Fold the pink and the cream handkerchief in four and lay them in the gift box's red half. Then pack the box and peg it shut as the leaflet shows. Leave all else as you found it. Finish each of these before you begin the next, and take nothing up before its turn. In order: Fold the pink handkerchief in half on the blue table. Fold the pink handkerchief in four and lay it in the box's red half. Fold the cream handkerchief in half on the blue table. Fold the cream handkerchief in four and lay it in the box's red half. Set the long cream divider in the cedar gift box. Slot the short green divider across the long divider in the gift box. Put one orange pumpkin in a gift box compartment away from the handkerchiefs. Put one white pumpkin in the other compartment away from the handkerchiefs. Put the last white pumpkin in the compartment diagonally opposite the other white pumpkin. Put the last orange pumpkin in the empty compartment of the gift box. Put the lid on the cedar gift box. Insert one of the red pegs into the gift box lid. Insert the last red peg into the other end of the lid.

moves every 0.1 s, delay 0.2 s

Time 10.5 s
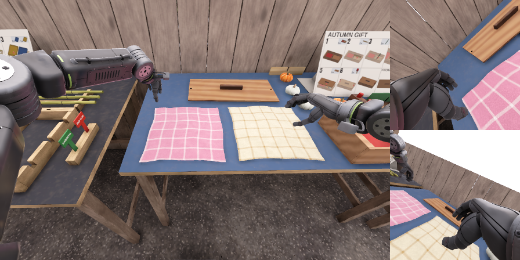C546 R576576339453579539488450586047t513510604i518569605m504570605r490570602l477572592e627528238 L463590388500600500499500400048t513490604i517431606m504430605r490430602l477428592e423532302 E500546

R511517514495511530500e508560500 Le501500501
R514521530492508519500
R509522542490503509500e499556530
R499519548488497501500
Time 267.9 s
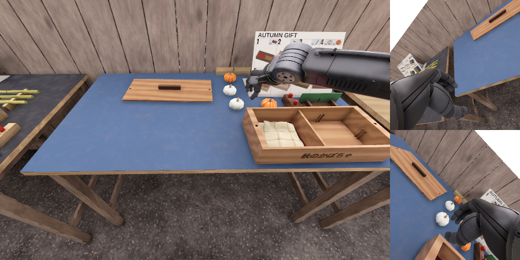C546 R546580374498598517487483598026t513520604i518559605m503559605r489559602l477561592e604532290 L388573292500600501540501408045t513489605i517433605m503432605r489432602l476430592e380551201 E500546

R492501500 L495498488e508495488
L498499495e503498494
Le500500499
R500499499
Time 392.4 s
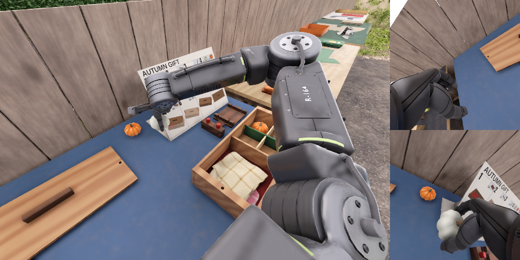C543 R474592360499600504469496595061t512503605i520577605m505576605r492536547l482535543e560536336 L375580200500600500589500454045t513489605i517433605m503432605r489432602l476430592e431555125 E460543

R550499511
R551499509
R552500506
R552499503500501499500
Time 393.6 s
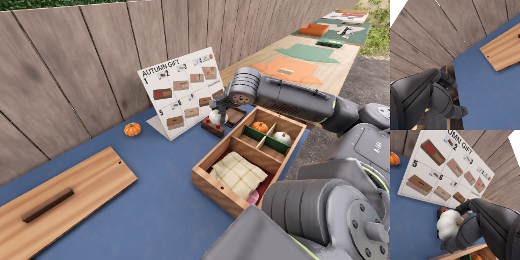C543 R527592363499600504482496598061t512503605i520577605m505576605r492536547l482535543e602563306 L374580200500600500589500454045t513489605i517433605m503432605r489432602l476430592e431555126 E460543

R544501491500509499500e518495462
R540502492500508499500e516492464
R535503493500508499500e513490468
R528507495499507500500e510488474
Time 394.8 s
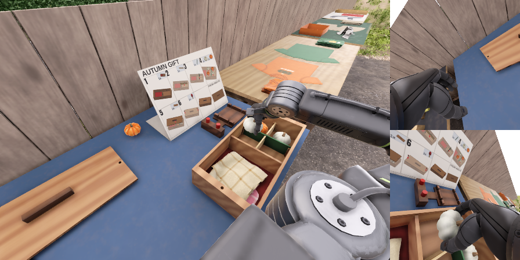C543 R554597358500600504503496600061t512503605i520577605m505576605r492536547l482535543e612556284 L374580200500600500589500454045t513489605i517433605m503432605r489432602l476430592e431555126 E460543

hold
R499500500
R498500500
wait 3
R500503500500501500500
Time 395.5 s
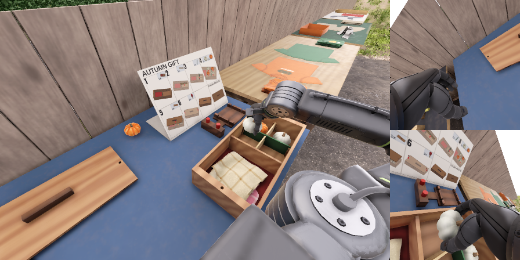C543 R554597358500600504503496600061t512503605i520577605m505576605r492536547l482535543e612556284 L374580200500600500589500454045t513489605i517433605m503432605r489432602l476430592e431555126 E460543

R501507500e500495500
R501511500e500492500
R500514499e500491501
R500516499 Le500501500
R500516499e499497501
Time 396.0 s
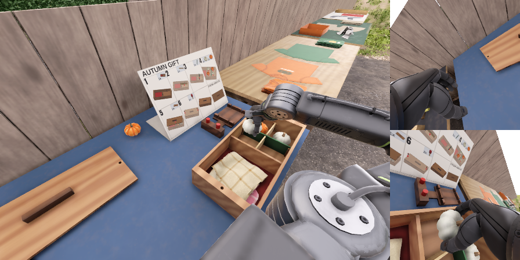C543 R554600358500600504504496600061t512503605i520577605m505576605r492536547l482535543e612554284 L374580200500600500589500454045t513489605i517433605m503432605r489432602l476430592e431555126 E460543

R500515500 Le499504500
R500511500
R500507500
hold
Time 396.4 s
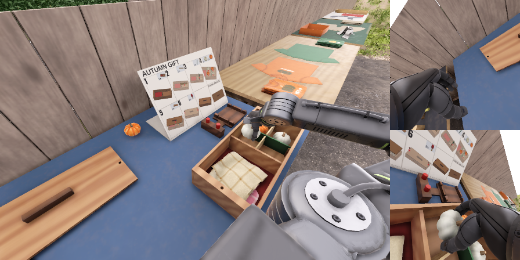C543 R554605358500600504504496600061t512503605i520577605m505576605r492536547l482535543e611553285 L374580200500600500589500454045t513489605i517433605m503432605r489432602l476430592e431555126 E460543

hold
hold
R499500500
R499502500
R500504500
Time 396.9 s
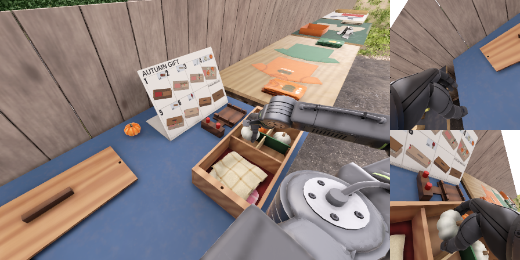C543 R554607357500600504503496600061t512503605i520577605m505576605r492536547l482535543e612553285 L376580199500600500589500455045t513489605i517433605m503432605r489432602l476430592e432556125 E460543

R500506500t502516500i499491501
R500506500
R500506500
R500507500
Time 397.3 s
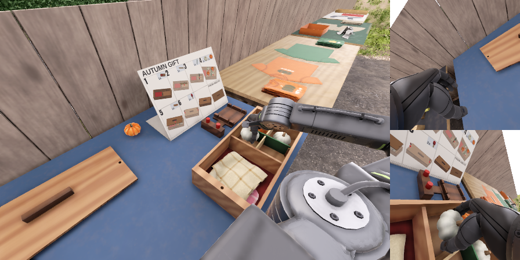C543 R554609358500600504503496600061t513503605i520577606m505576605r492536547l482535543e612553286 L376580199500600500589500455045t513489605i517433605m503432605r489432602l476430592e433556125 E460543

R500507499
R500507499
R500506500
R500506500
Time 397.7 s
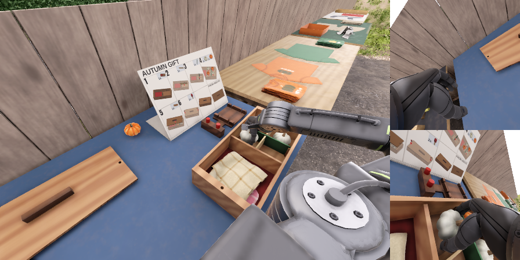C543 R554612357500600504503496600061t513503605i520577606m505576605r492536547l482535543e612554286 L376580199500600500589500455045t513489605i517433605m503432605r489432602l476430592e432556125 E460543

R500507500
R500507500
R500507500t500515500
R500506499
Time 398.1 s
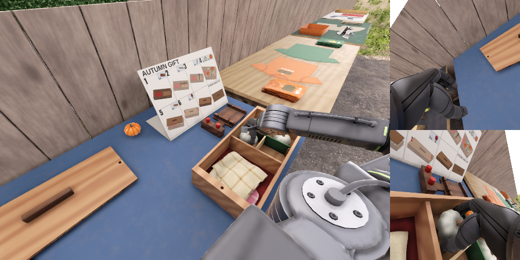C543 R554614358500600504503496600061t513503605i520577606m505576605r492536547l482535543e611554287 L376580199500600500589500455045t513489605i517433605m503432605r489432602l476430592e432556125 E460543

R500506499
R500506500
R500506500
R500505500
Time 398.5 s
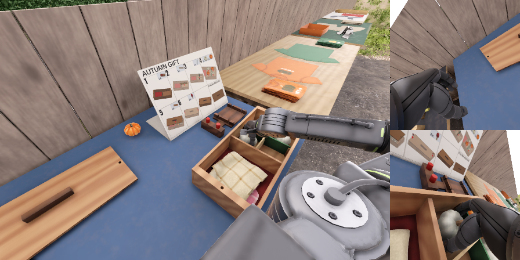C543 R554617357500600504503496600061t513503605i520577606m505576605r492536547l482535543e611554288 L376580199500600500589500455045t513489605i517433605m503432605r489432602l476430592e432556125 E460543

R500504500
R500503500
R500503500
R500502500
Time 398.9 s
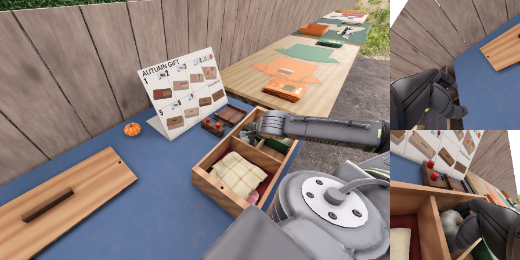C543 R554619357500600504503496600061t513503605i520577606m505576605r492536547l482535543e611554288 L376580199500600500589500455045t513489605i517433605m503432605r489432602l476430592e432556125 E460543

R500502500
R500502500
R500503499t499516500
hold
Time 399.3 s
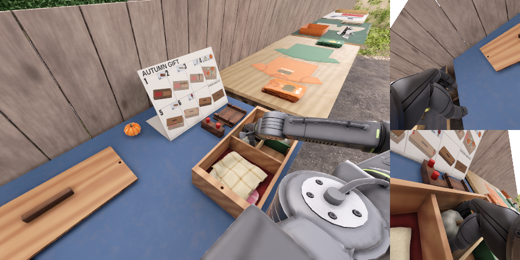C543 R554620358500600504503496600061t513503605i520577606m505576605r492536547l482535543e611554289 L376580199500600500589500455045t513489605i517433605m503432605r489432602l476430592e432556125 E460543

R499502500
R500502500
R500502500
R500500500
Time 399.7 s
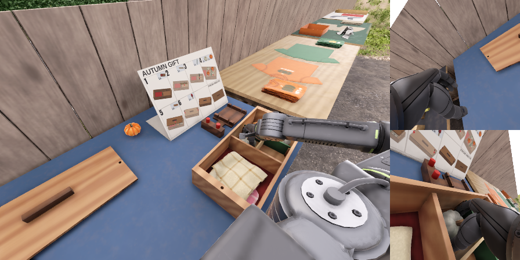C543 R554620358500600504503496600061t511503605i520577606m505576605r492536547l482535543e611554289 L376580199500600500589500455045t513489605i517433605m503432605r489432602l476430592e433556125 E460543

hold
Rt502515499
hold
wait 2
Rt501513500i500492500
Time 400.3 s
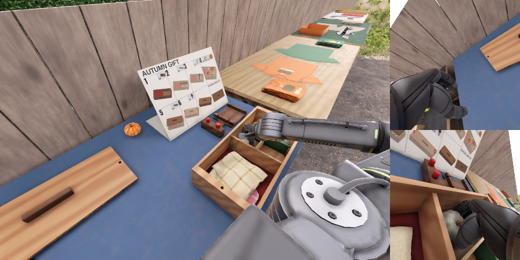C543 R554620358500600504503496600061t512503604i520577606m505576605r492536547l482535543e611554289 L376580199500600500589500455045t513489605i517433605m503432605r489432602l476430592e433556125 E460543

Rt500505500i500497500m500498500
Rt500499500i500501500m500501500
Rt500499500
Rt500499500i500502500m500502500
Rt500499500
hold
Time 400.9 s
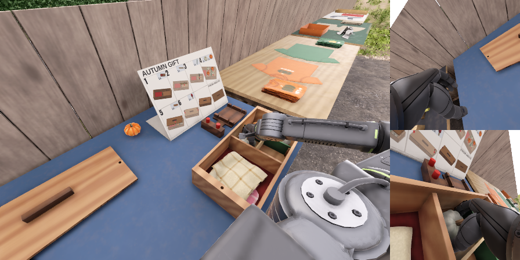C543 R554620358500600504503496600065t512501604i520579606m505578605r492536547l482535543e611554289 L376580199500600500589500455045t513489605i517433605m503432605r489432602l476430592e433556125 E460543

Rt500496500i500503500m500504500
Rt500495500i500502500m500504500r500499501l500500501
Rr500498503l501498502
Rr500498505l500499504
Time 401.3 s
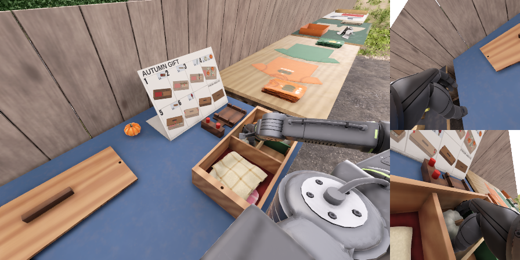C543 R554620358500600504503496600072t512497604i520582606m505581605r492536547l482535543e611554289 L376580199500600500589500455045t513489605i517433605m503432605r489432602l476430592e433556125 E460543

Rt501500501l500499503
Ri500501500m500500501
R500498500t501501500r500500502l500500501
R500497500l500500501
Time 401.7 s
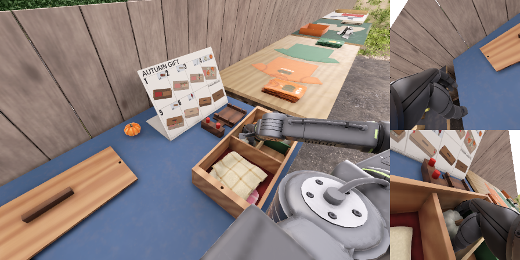C543 R554620358500600504503496600075t512495605i520582606m505583605r492534552l482533547e611554289 L376580199500600500589500455045t513489605i517433605m503432605r489432602l476430592e433556125 E460543

R500495500r500500502l500500501
R500492500r500500502l500500501
R500489500r500500502l501500503
R500485500
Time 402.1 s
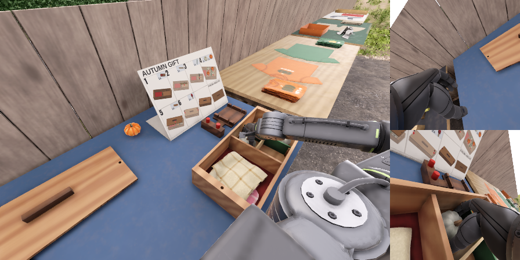C543 R554619358500600504503496600074t513496604i520583606m505583606r492534554l482533548e611554288 L376580199500600500589500455045t513489605i517433605m503432605r489432602l476430592e433556125 E460543

R501481499l500500501
R501477500
R500473500
R500470500
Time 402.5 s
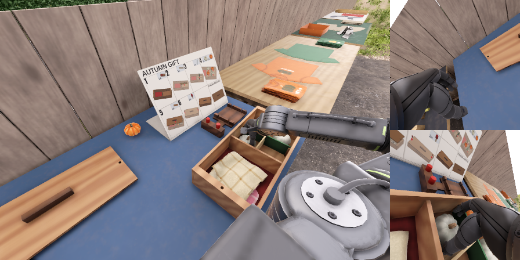C543 R554613357500600504503496600074t513496604i520583606m505582606r492534555l482533550e612553287 L376580199500600500589500455045t513489605i517433605m503432605r489432602l476430592e433556125 E460543

R500476500l501500501
hold
hold
R500499500
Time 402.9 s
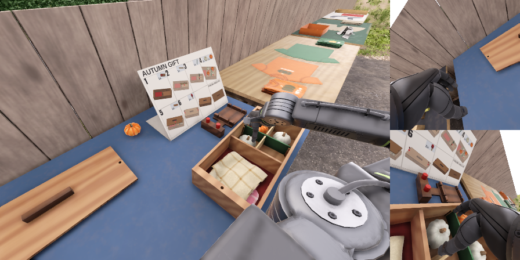C543 R554604358500600504503496600074t513496604i520583606m505582606r492534555l482533550e612552285 L376580199500600500589500455045t513489605i517433605m503432605r489432602l476430592e433556125 E460543

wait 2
R499498500
R497495500
R494491500
R491487501
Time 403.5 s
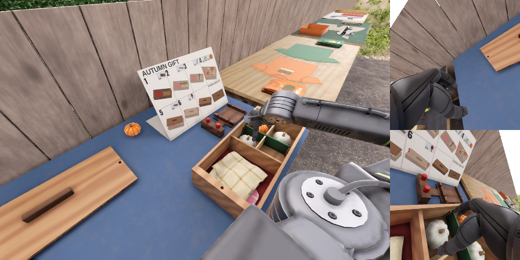C543 R554603358500600504503496600074t513496604i520583606m505582606r492534555l483533550e612552285 L376580199500600500589500455045t513489605i517433605m503432605r489432602l476430592e433556125 E460543

R486484502500499500500
R480482502500497500500t500499500m500501500
R472483503500492500500
R466485503500487500500i500501500
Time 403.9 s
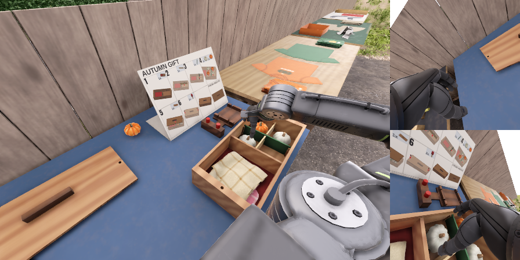C543 R549598358500600504502496600074t513496604i520583606m505583606r492534555l483533550e611552289 L376580199500600500589500455045t513489605i517433605m503432605r489432602l476430592e432556125 E460543

R460489504500482500500
R456492504500479500500t500499500i500501500m500501500
R452495504500477500500
R450497504500477500500t500499500i500501500m500502500
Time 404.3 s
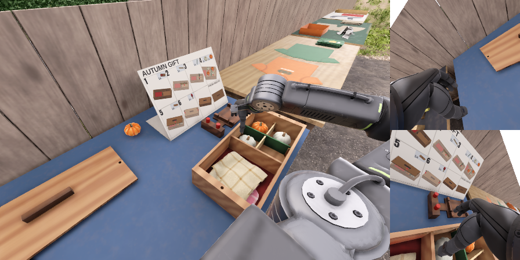C543 R536594359500600503483497598076t513495604i520584606m505583606r492534555l483533550e607552298 L376580199500600500589500455045t513489605i517433605m503432605r489432602l476430592e433556125 E460543

R448498502500476501500
R448499500500476501500t500499500i500501500
R448500497500476501500
R448500496500476501500t500499500i500501500m500501500
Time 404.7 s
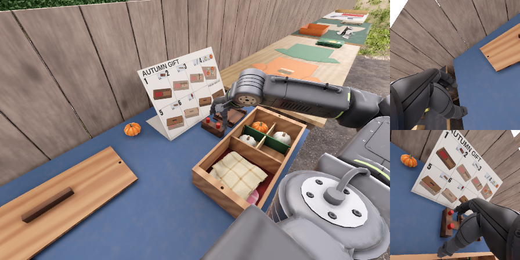C543 R518593360499600503455497589079t513493604i520585606m505585606r492534555l483533550e600554311 L376580199500600500589500455045t513489605i517433605m503432605r489432602l476430592e433556125 E460543

R448500493500479501500
R448501491500484500500t500499500i500501500m500502500
R449501489500491500500
R449502487t500499500i500502500
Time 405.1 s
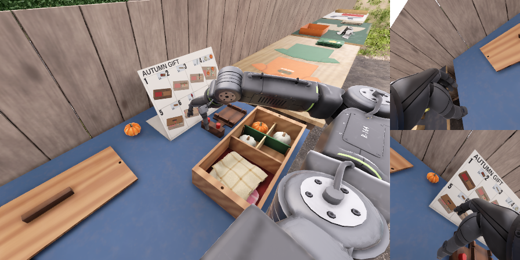C543 R500593359498600502434497575081t513492604i520586605m505586606r492534555l483533550e589556322 L376580199500600500589500455045t513489605i517433605m503432605r489432602l476430592e433556125 E460543

R450502486e457504529
R450502486t500499500m500501500
R449502489
R449502492
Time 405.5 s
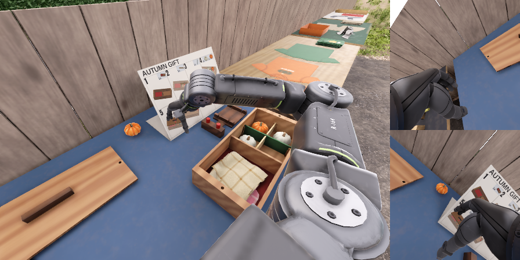C543 R482594354498600502432497573081t513491604i520586605m505587606r492534555l483533550e574558333 L376580199500600500589500455045t513489605i518433605m503432605r489432602l476430592e433556124 E460543

R449502496t500499500i500503499m500501500
R449503500t500499500m500502500e450498514
R450503508e451494511 Le500500500
R452503515t500499500e453493508
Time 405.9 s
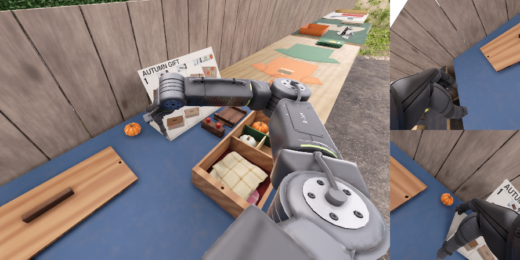C543 R463595353498600502432498573081t513490604i520588605m505589606r492534555l483533550e556560340 L376580199500600500589500455045t513489605i517433605m503432605r489432602l476430592e433555124 E460543

R455504523
R458504528
R462505532
R466507534
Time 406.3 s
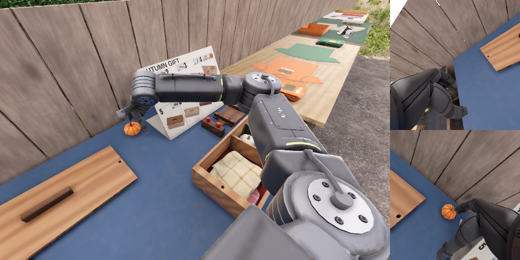C543 R445596361499600502432498573081t513490603i520589604m505590606r492534555l483533550e540557342 L376579198500600500589500455045t513489605i517433605m503432605r489432602l476430592e433556125 E460543

R472510534
R478513534
R485517530
R491521525
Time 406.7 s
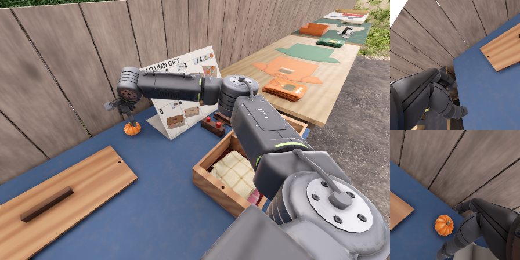C543 R436599371499600501432498573081t513490603i520589604m505590606r492534555l483533550e527559341 L376579198500600500589500455045t513489605i517433605m503432605r489432602l476430592e433555124 E460543

R496522518e490508497
R499520512e493506498
R500516506
R501511503
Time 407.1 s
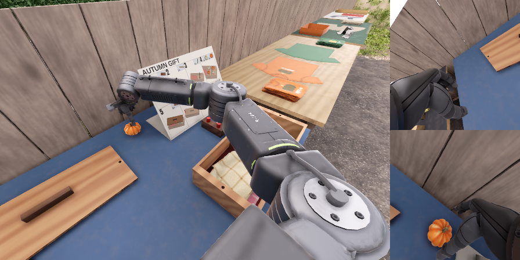C543 R433607378498600502432498573081t513490603i520589604m505590606r492534555l483533550e523562340 L376579198500600500589500455045t513489605i517433605m503432605r489432602l476430592e433555124 E460543

R501506501
hold
hold
hold
